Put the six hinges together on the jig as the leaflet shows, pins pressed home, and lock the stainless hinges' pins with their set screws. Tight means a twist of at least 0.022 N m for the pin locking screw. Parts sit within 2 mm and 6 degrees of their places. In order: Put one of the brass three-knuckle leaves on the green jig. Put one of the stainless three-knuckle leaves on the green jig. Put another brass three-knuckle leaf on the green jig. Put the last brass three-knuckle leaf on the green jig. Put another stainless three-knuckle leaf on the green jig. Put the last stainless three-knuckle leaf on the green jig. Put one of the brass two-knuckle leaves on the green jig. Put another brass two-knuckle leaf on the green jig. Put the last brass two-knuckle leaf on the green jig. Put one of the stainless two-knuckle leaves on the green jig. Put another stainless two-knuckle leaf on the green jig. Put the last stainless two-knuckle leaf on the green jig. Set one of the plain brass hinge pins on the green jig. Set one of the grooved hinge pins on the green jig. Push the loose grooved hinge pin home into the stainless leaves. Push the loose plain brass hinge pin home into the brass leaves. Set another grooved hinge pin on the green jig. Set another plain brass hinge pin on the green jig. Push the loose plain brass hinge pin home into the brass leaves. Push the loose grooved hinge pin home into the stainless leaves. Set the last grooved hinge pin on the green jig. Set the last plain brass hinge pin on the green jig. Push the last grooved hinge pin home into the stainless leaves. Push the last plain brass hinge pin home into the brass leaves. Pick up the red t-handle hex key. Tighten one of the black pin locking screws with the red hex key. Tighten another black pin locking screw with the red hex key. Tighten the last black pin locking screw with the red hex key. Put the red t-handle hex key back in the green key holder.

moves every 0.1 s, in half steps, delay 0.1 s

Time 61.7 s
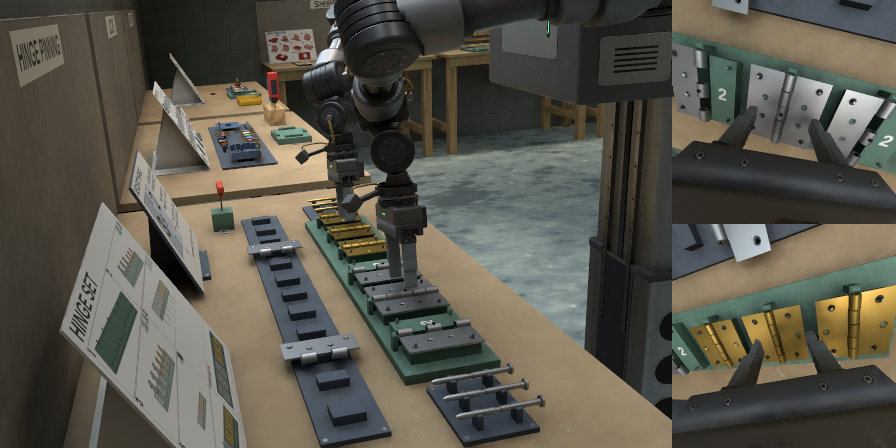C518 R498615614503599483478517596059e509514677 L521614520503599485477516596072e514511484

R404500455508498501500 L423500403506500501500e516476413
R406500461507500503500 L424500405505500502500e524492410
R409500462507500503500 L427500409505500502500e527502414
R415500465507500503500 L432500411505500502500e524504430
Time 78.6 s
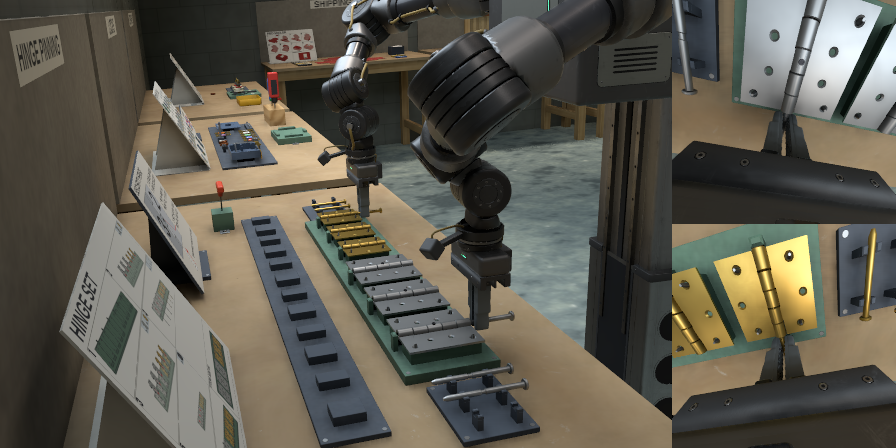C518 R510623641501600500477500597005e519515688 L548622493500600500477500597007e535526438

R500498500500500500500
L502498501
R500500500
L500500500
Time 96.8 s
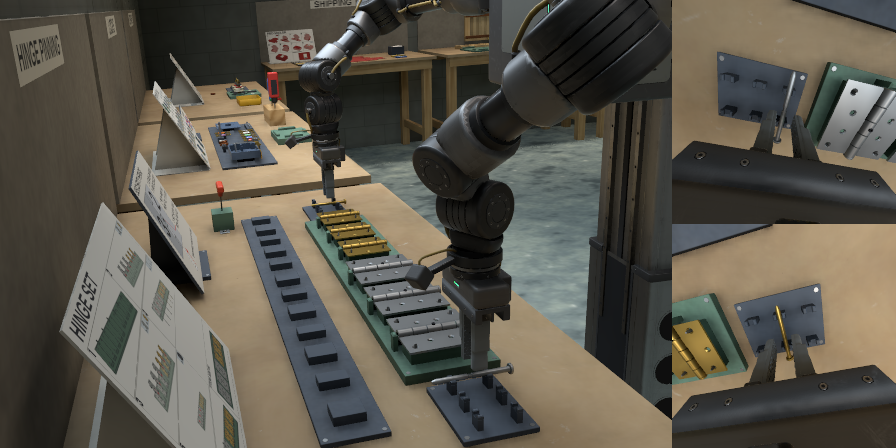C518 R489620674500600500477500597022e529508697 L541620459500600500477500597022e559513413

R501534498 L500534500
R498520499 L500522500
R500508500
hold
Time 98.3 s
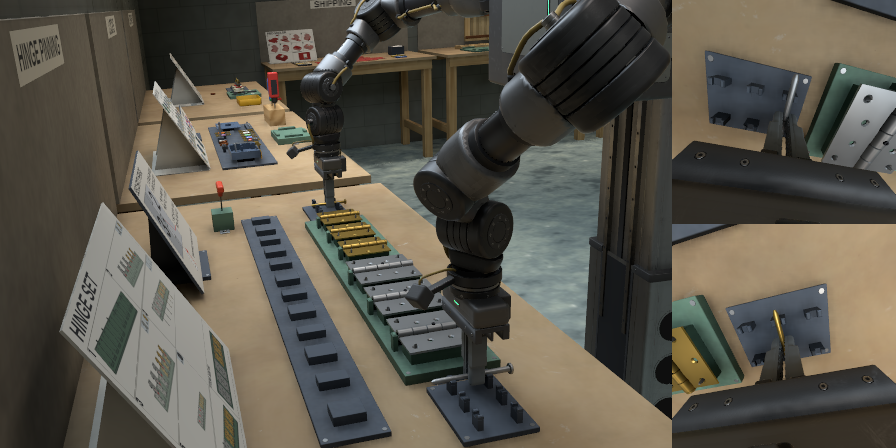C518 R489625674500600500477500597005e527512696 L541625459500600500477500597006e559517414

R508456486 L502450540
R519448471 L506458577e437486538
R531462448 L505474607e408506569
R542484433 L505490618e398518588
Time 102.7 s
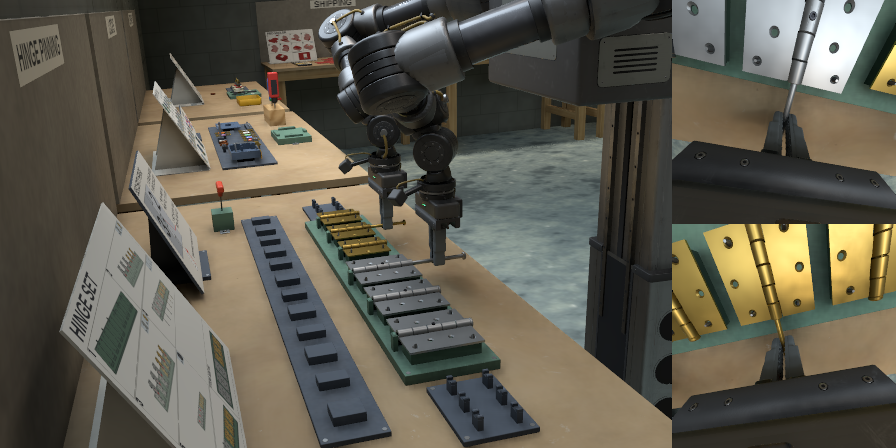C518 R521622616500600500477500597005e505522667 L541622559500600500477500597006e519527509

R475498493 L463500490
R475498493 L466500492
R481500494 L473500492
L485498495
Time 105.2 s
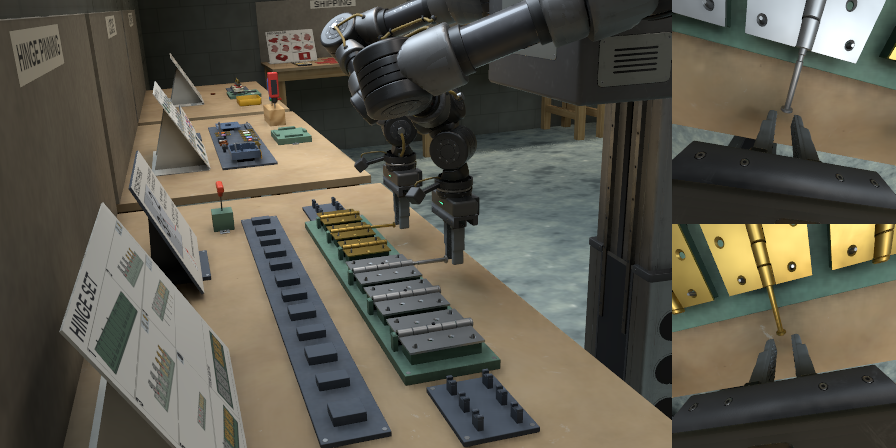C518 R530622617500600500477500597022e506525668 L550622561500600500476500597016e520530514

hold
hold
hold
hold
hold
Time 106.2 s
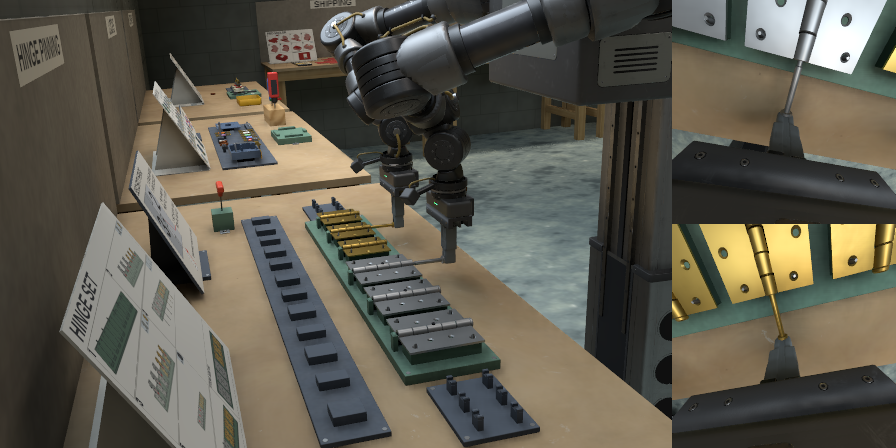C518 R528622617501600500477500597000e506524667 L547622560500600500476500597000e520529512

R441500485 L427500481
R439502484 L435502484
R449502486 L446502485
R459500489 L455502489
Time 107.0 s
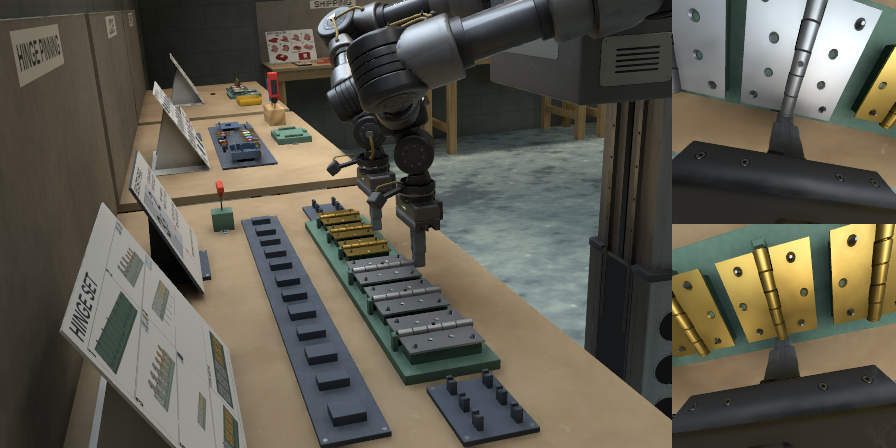C518 R516622614501600500477500597000e504521665 L533622557501600500476500597000e517526504

hold
R493498497 L493498497
R500490500 L501490498
R504472500 L506472501e494476508
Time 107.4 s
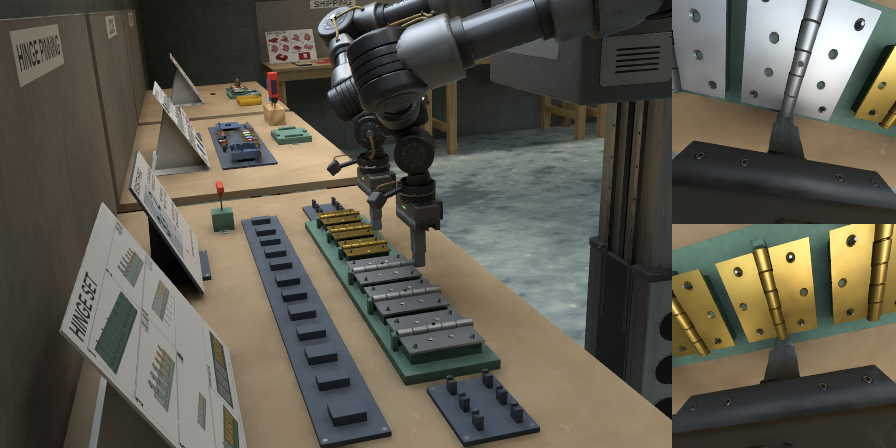C518 R516622614501600500477500597000e504521666 L533622557501600500476500597000e517526504

R508454501 L508456501e490464507
R508454501 L508454501
R506466501 L508468501
L504484502500502500500
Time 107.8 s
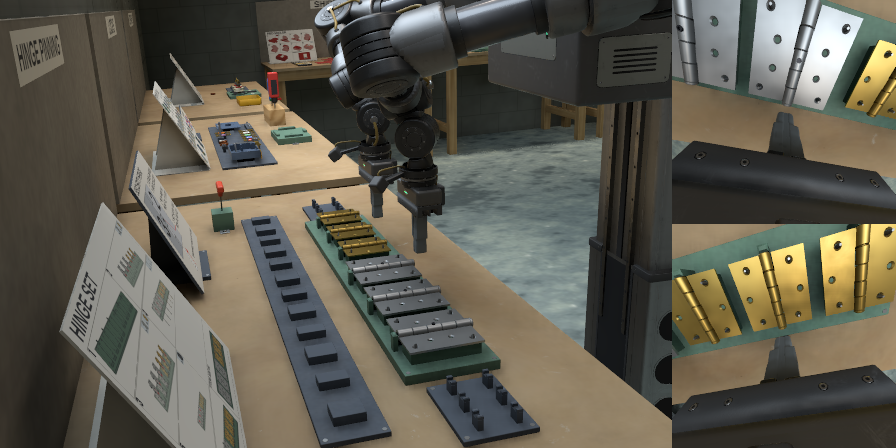C518 R517614614500600500477500597000e503517667 L534614557500600500476500597000e516520505

R498494499
Re496492494
hold
hold
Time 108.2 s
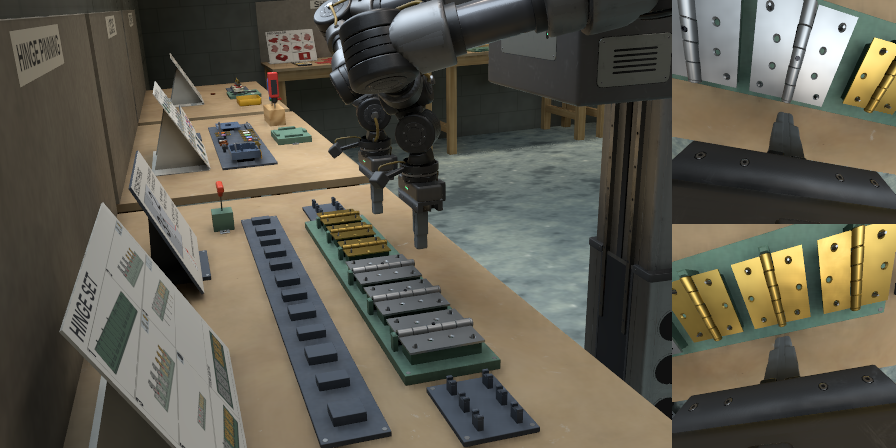C518 R517613614500600500477500597000e503515667 L534613557500600500477500597000e516519505

hold
hold
B500500501
B500500509
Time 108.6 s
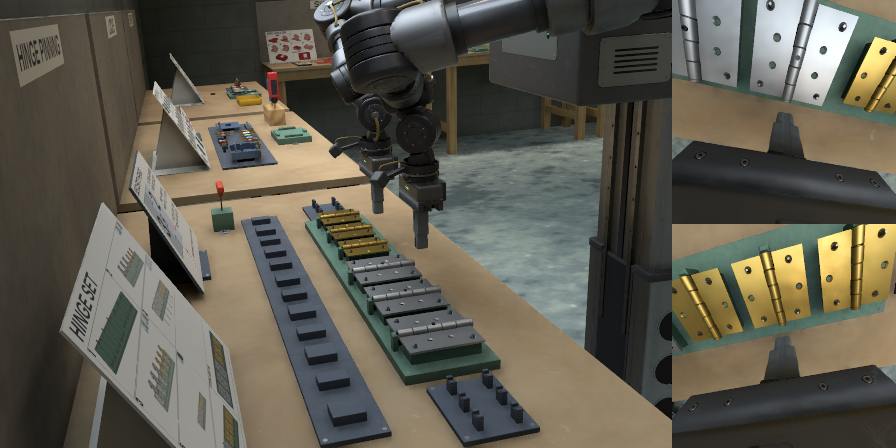C518 R517613614500600500477500597000e503514666 L534613557500600500477500597000e516519505

B500500523
B500500539
R500500496 L501500494 B500500553
B500500563
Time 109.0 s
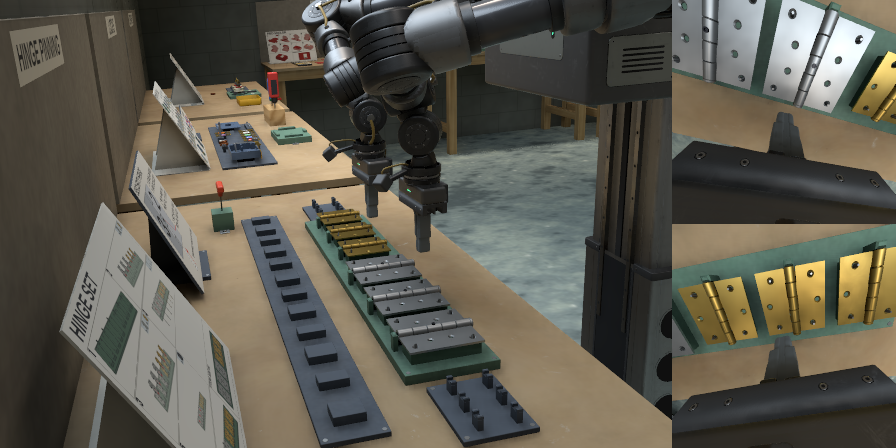C518 R513613606500600500469500595000e496514659 L535613551500600500469500595000e519519499

R500500496 L500500496500498500500 B500500569
B500500567
B500500564
B500500557
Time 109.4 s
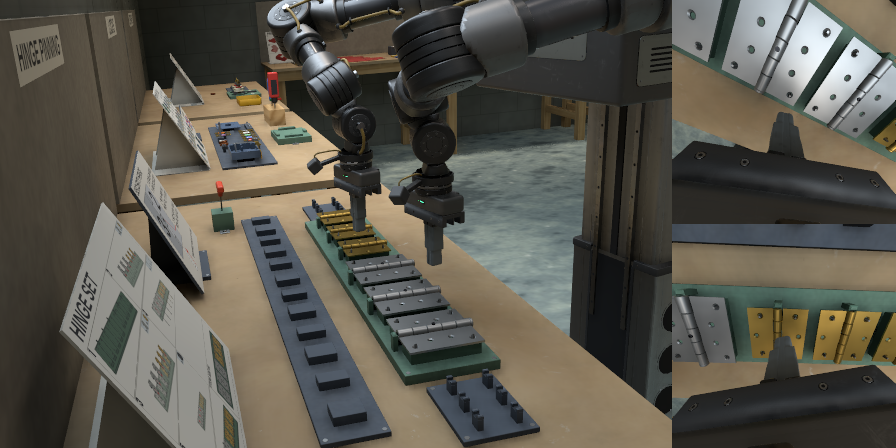C518 R506613584500600500450500587000e479514634 L538613534500600500449500586000e533519482

B500500545
B500500531
B500500515
R500500504 L500500504500502500500
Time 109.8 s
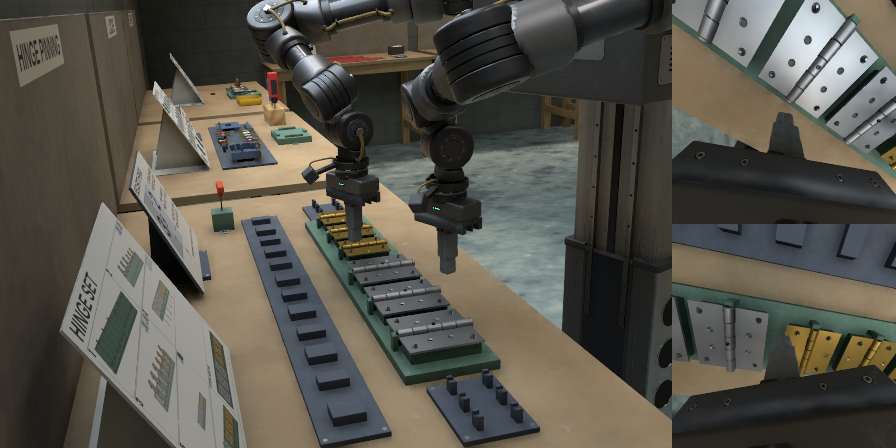C518 R504613571500600500440500580000e470514614 L542613525500600500439500579000e545519471

hold
hold
hold
R501498498
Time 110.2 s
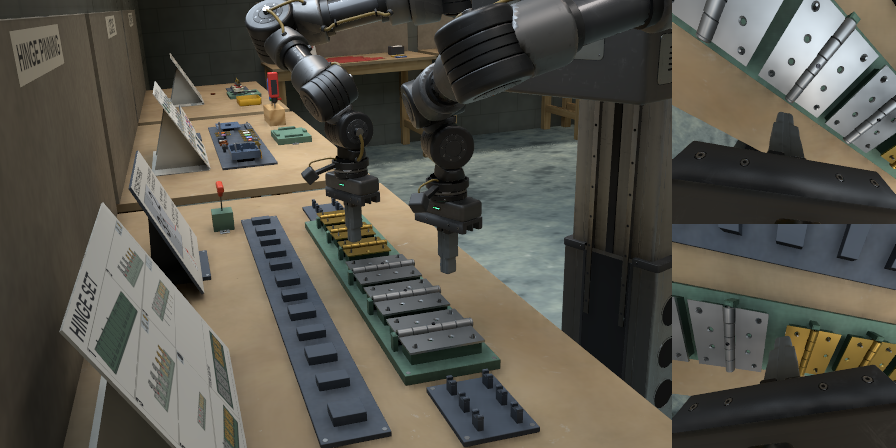C518 R503613572500600500440500580000e470514613 L542613526500600500440500580000e546519471

hold
L500498500
hold
hold
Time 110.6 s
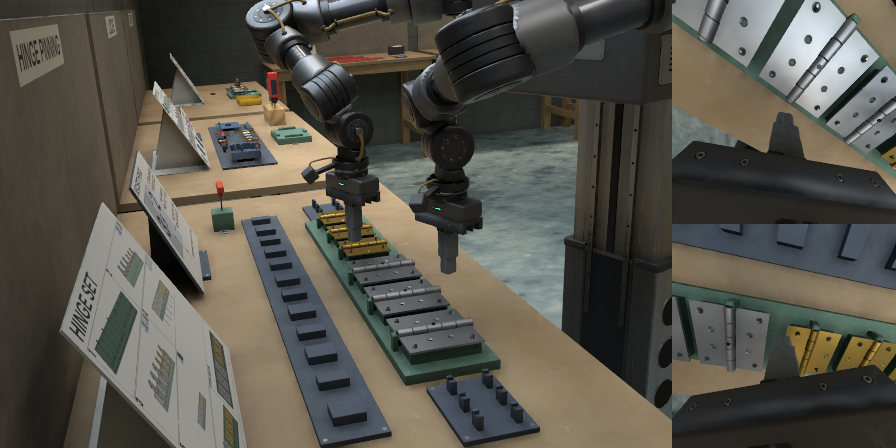C518 R503613571500600500440500580000e470514613 L542613526500600500440500580000e546519471

hold
R500482500 L501488498
R499460502500502500500 L502476495
R486438516500512500500 L507470470
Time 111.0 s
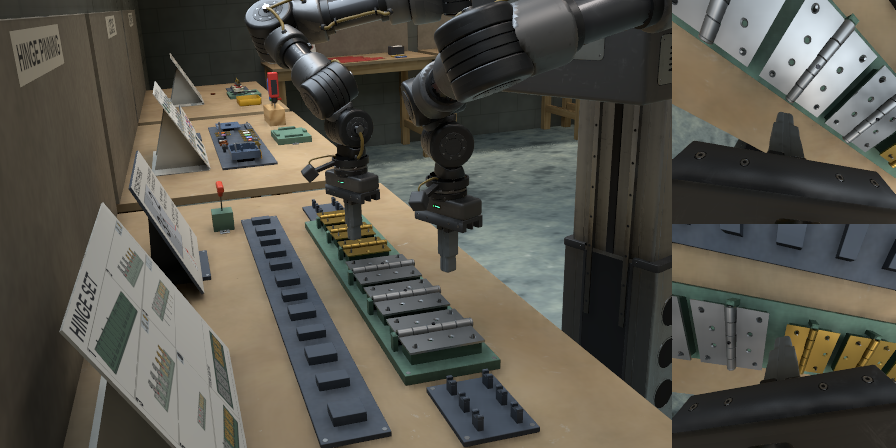C518 R503611572500600500440500580000e470514614 L542611526500600500440500580000e546519471

R469428536500524500500 L511476441500502500500e510460448
R444448563500540500500 L516482415e518450429
R427476582500554500540 L519490403500502500540e530462417
R417494595501562498500 L518492399500502500540e541474407
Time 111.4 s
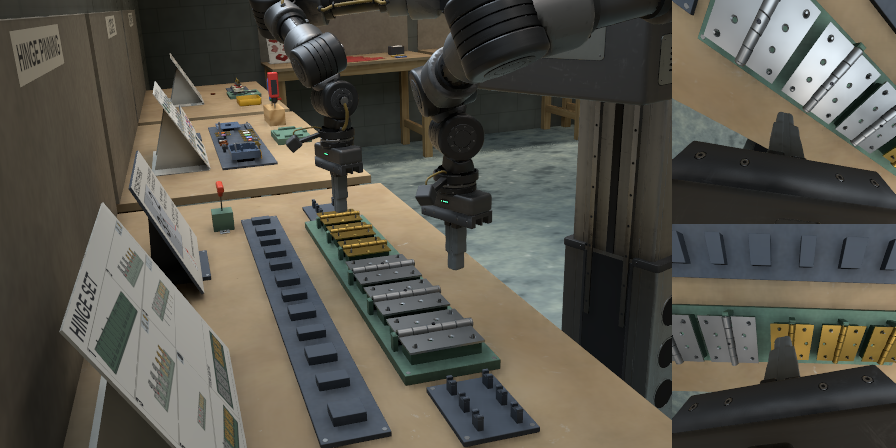C518 R496599580500600499457500590000e470503626 L544607513500600500441500581000e547511462

R413498597500562500500 L516494398501502498540
R413498597502562501500 L518494394501502498540
R415496594502562501500 L520494395500502500536
R416496592502564501500 L519494397
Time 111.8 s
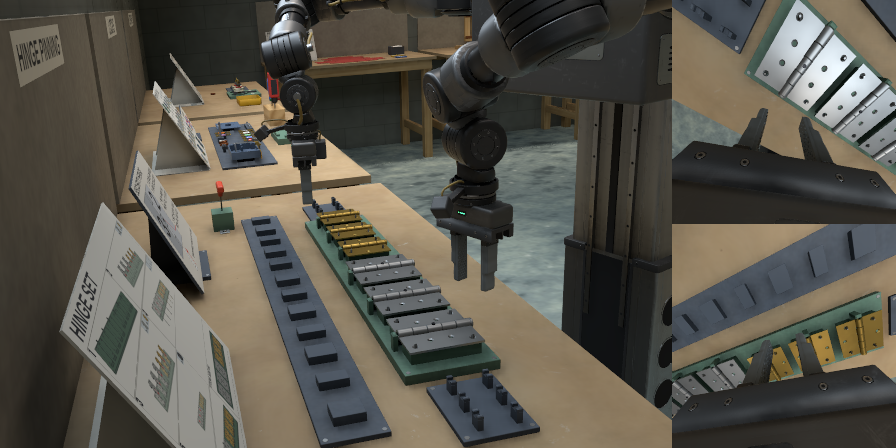C518 R478599600500600500499500600040e480501651 L548606493500600500442500581052e557507443

R414496596500564500500e540494559 L519494397500502500500
R414498596500562500500e533492545 L518494399
R413498597502562501500 L517494396498502499500
R414498596502562501500 L517494396500502500500
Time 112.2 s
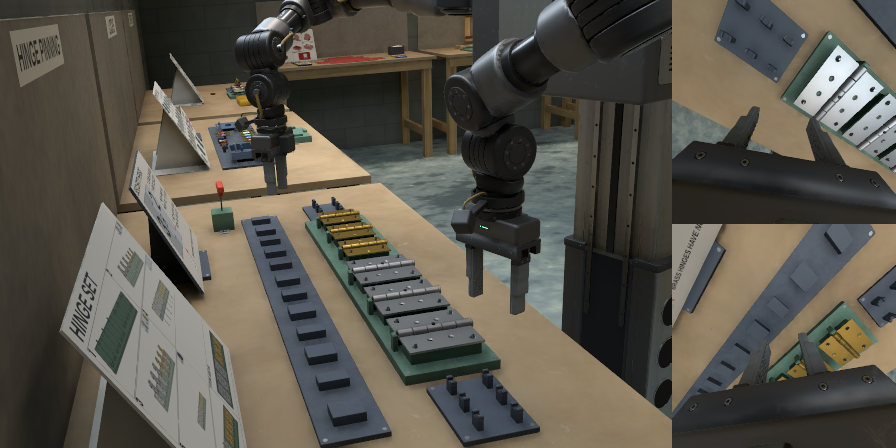C518 R461598619501600499542500591040e488500663 L552604472500600500443500582066e571504426

R415496594502562501500 L517494396500502500500e578476442
R415496594501562503500 L519496397500502500500
R414496596501562503500 L519494397
R413498597502564501500 L518494399498502499500
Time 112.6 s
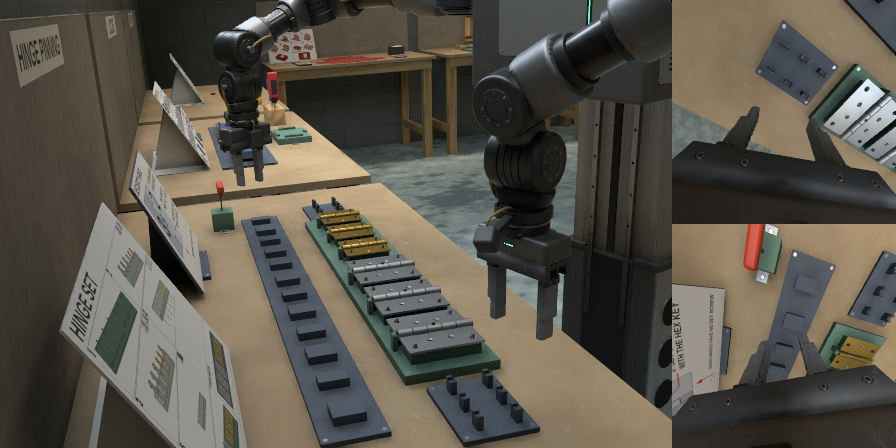C518 R444597638500600499576500564040e490500666 L555603451500600500444500583066e586500415

R414498591502562501500 L517494407500502500500
R426500579502554501500 L513500427500502500500
R440502563502542501500 L508506447
R464510537502524501500 L504512471
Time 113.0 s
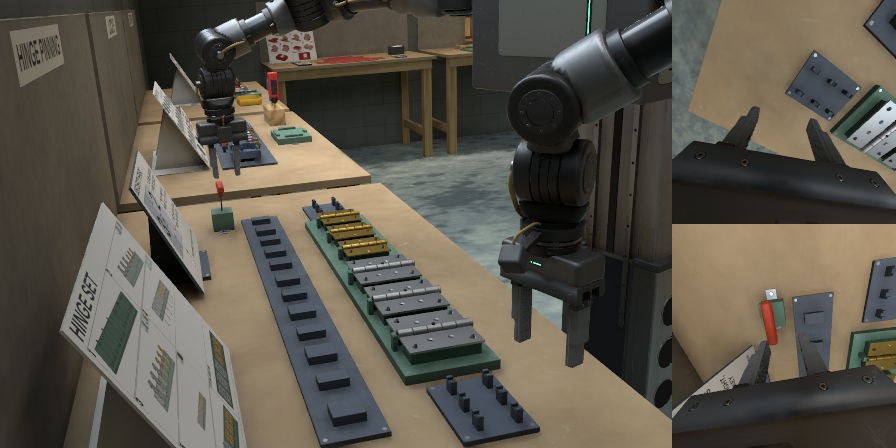C518 R429597655501600499596500529040e485502660 L558603435500600500445500584066e600498408

R483518514502510501500 L502516490
R497516503
L502504501
hold
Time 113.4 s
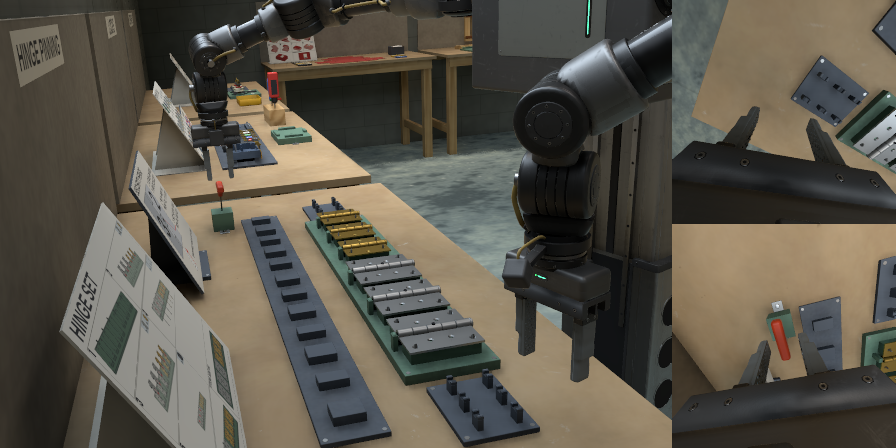C518 R425600659500600500598500522040e482505654 L558605432500600500445500584066e601499408

hold
hold
hold
hold
hold
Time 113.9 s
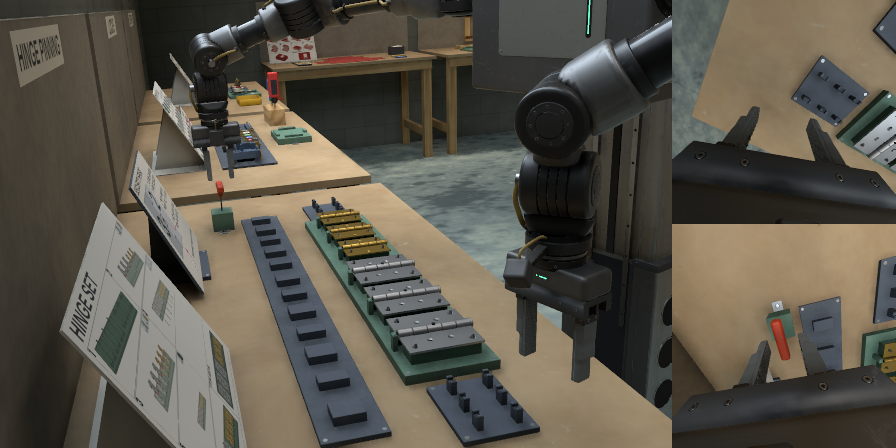C518 R425600659500600500598500522040e482505654 L558605432500600500445500584066e601499408

R496516494497498503500
R493532490492498503500
R494546489
R495550491
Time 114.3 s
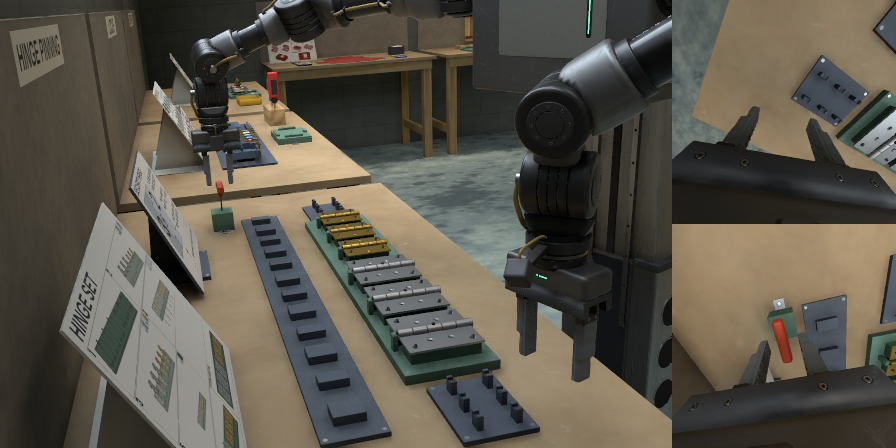C518 R425604658499600497597502523040e482507653 L559605432500600500445500584066e601499408

R497548497499500502500
R499540497
R502524501
hold
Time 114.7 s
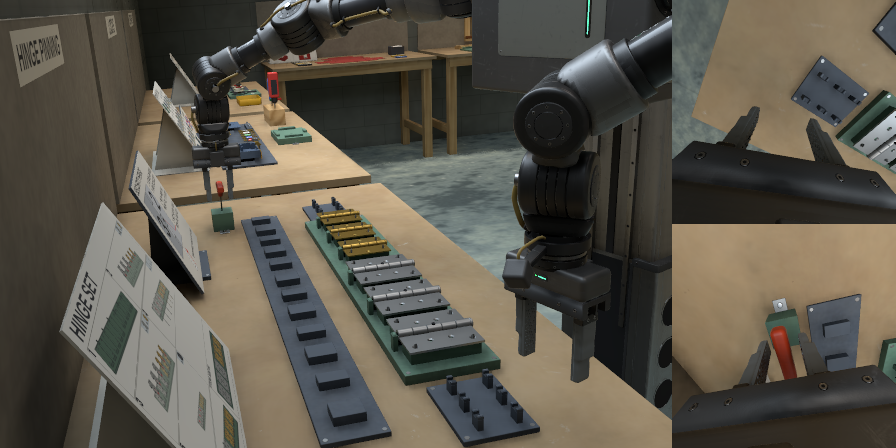C518 R424613657499600496597502523040e481513650 L558605432500600500445500584066e601499408

R500500500
hold
R500500500500500500460
R500500500
hold
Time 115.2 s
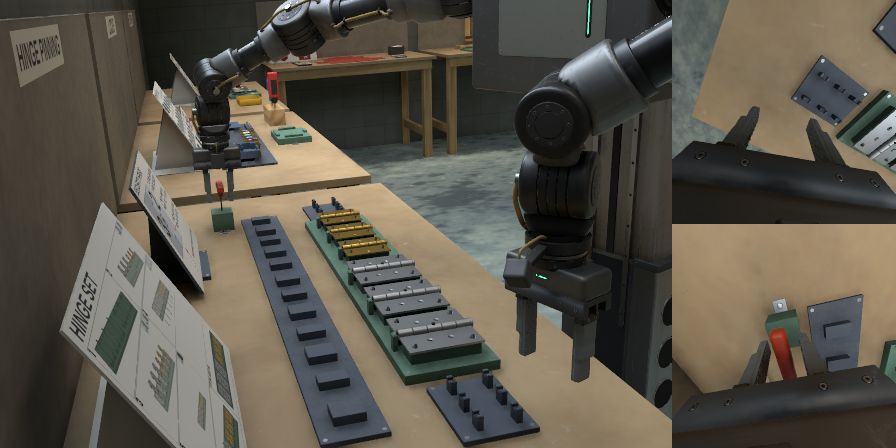C518 R424613657498600496597503523040e480514649 L558605432500600500445500584066e601499408

hold
hold
hold
hold
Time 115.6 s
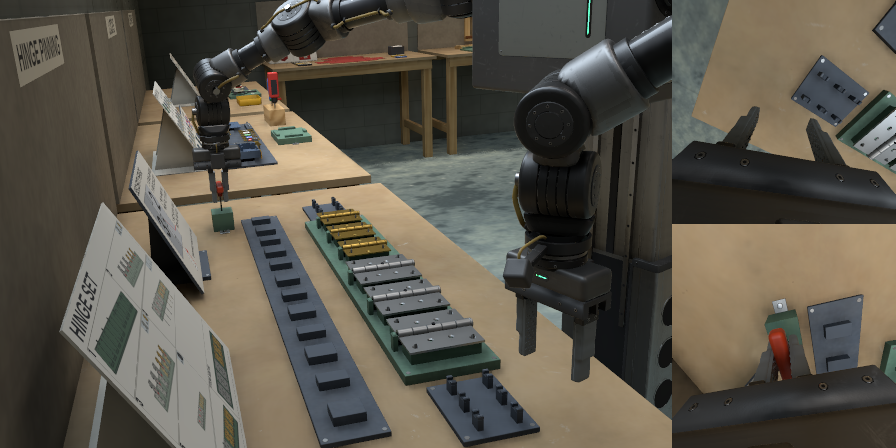C518 R424613657498600496597503523015e480514649 L558605432500600500445500584066e601499408

hold
R502482501e500480511
R502460501
R501440503
R505432498500496500500
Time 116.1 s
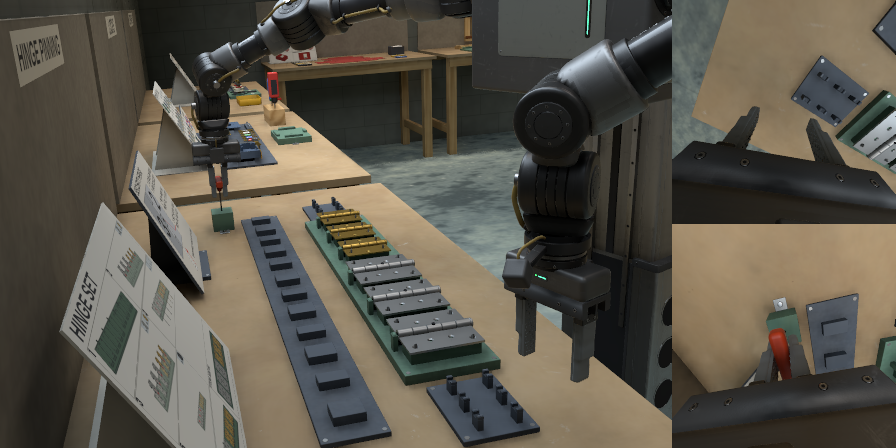C518 R424608657498600496597503523015e481511651 L558605432500600500445500584066e601499408

R522438470500474500500
R540454439500450500500
R557474409502428501500
R568490395501416503500
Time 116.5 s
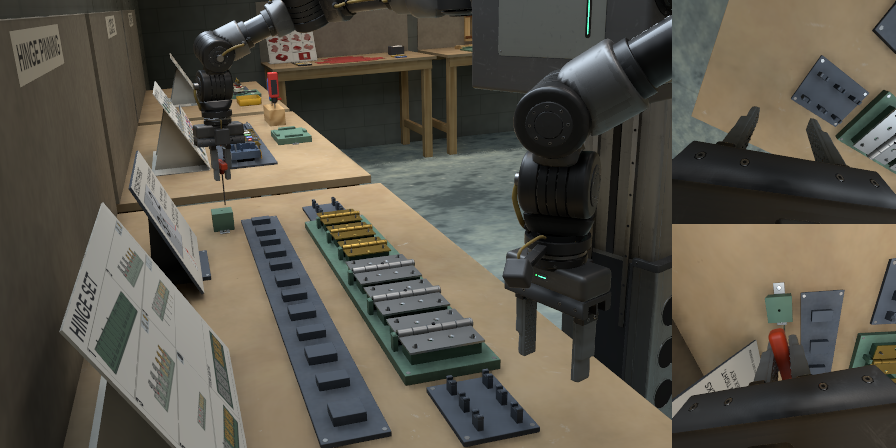C518 R429598649498600496590503544015e485502659 L558605432500600500445500584066e601499408

R571498389501410503500
R571500387501410503500
R572500385502410501500e488488484 Le501500498
R572500385502410501500e480490471
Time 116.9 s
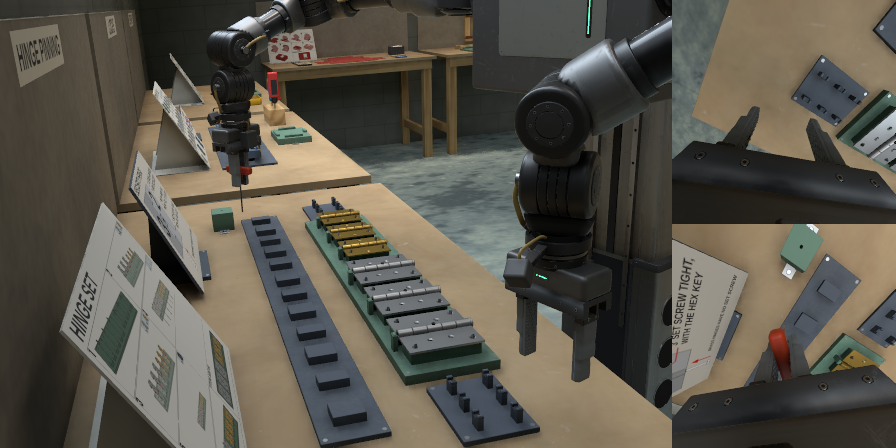C518 R443597627498600497548503588015e488500663 L558605432500600500445500584066e601499408

R572500385502408501500e474490460
R571502387502408501500e465494450
R571500387500410500500e464494438 L500500500
R574500386500410500500e460494428
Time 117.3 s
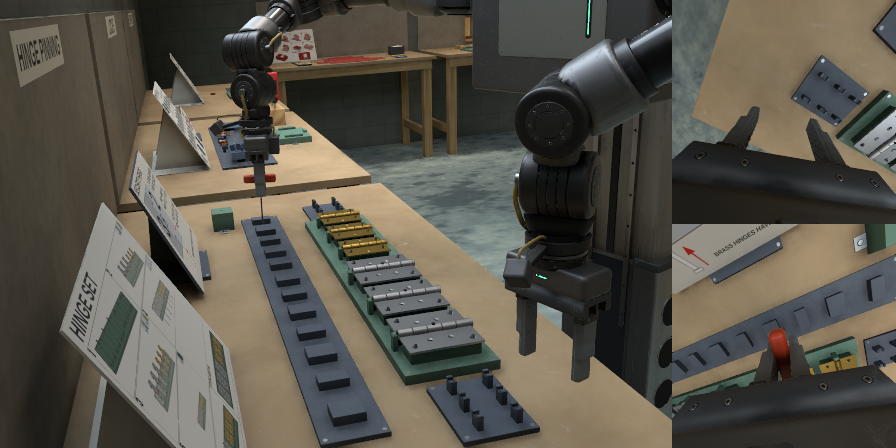C518 R457597605498600498486502599015e483498655 L558605432500600500445500584066e601499408

R573500388502410501500e457496413
R571500387502410501500e458498403
R571500387502410501500e460498388
R571500387500410500500e465500380
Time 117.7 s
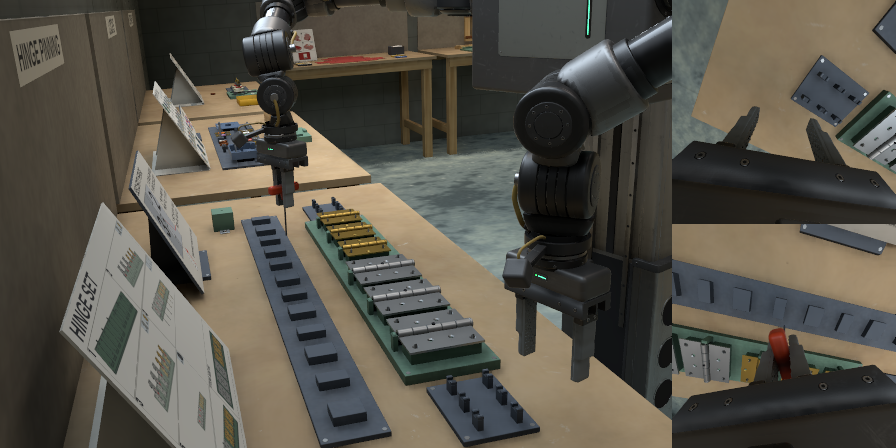C518 R471597582499600498431500572015e474497639 L558605432500600500445500584066e601500408

R571498387500408500500e472500374
R571500387500408500500e481500365
R571498387502410501500
R571498387502410501500
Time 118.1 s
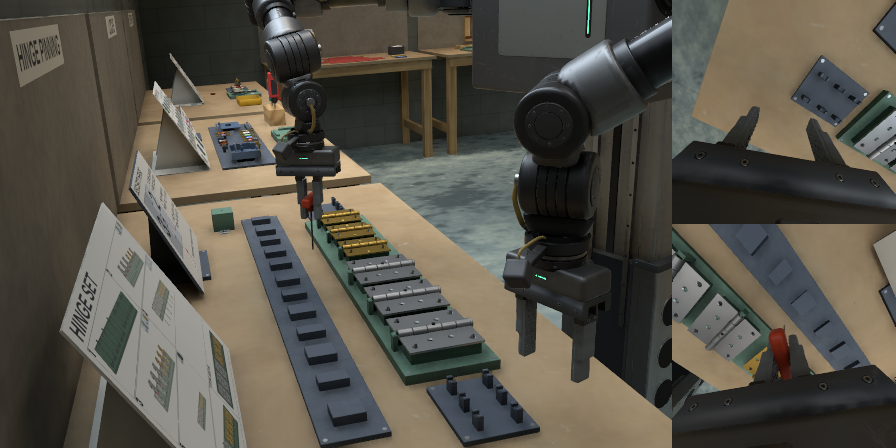C518 R486597560499600498401500517015e468497614 L558605432500600500445500584066e601499408

R571498387500410500500
R571500387500410500500
R571500389500410500500e532494363
R571500387500410500500
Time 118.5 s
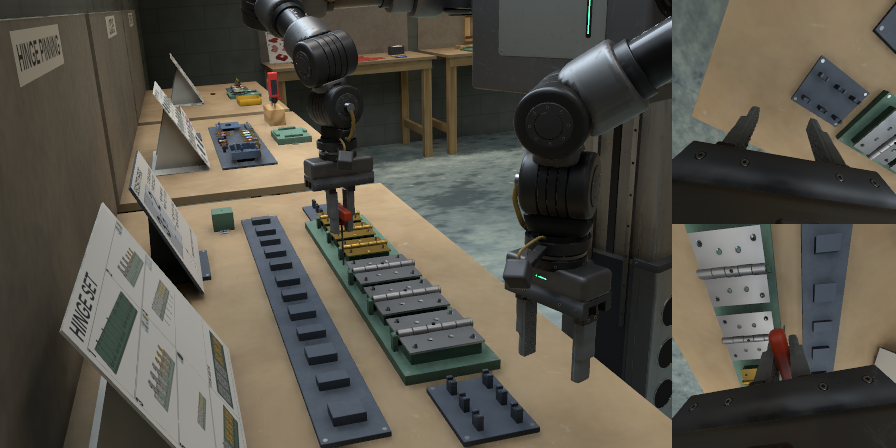C518 R500597537500600499410499456015e470498585 L558605432500600500445500584066e601499408

R571498387500410500500
R571498389500410500500
R571498389500410500500
R569500388499410502500
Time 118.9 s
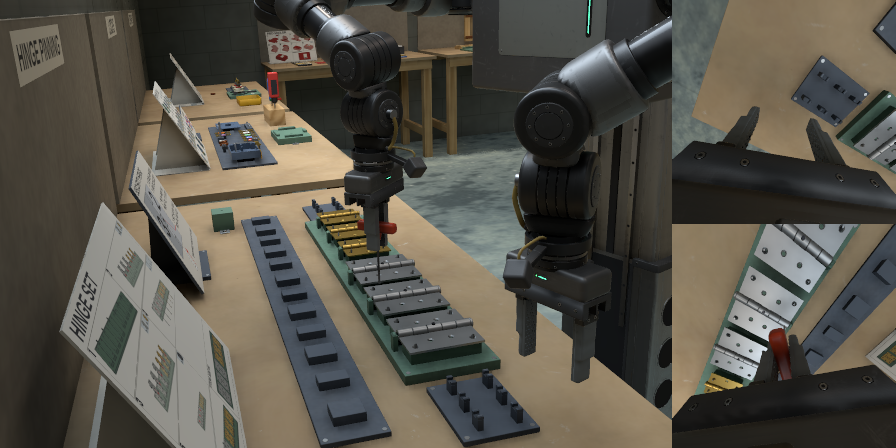C518 R514597514500600500454500411015e480497559 L558605432500600500445500584066e601499408

R568500390499412502500
R565500397500416500500
R550504421500436500500
R530508452500460500500
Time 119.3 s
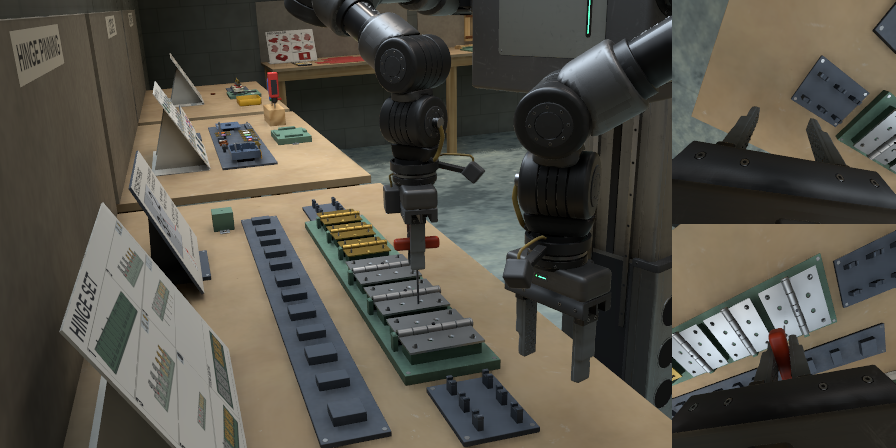C518 R527597493500600500510500401015e496496538 L558605432500600500445500584066e601499408

R513506480498482499500
hold
hold
hold
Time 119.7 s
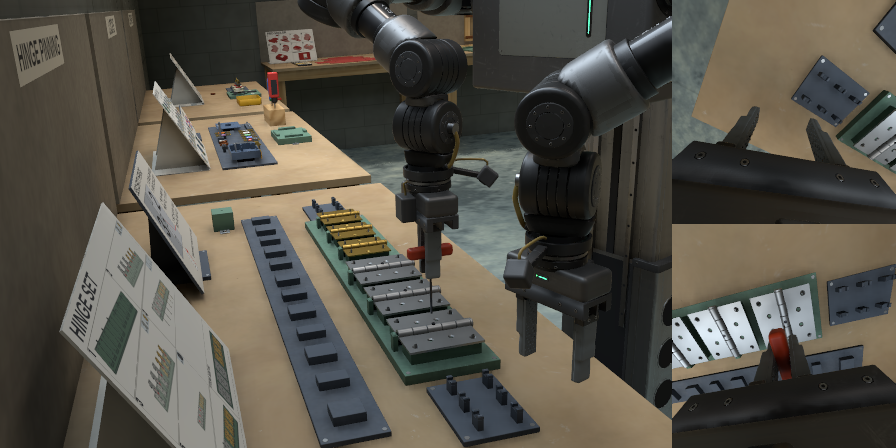C518 R530598489500600500522500403015e502496532 L558605432500600500445500584066e601499408

hold
hold
R503504499
R503508497
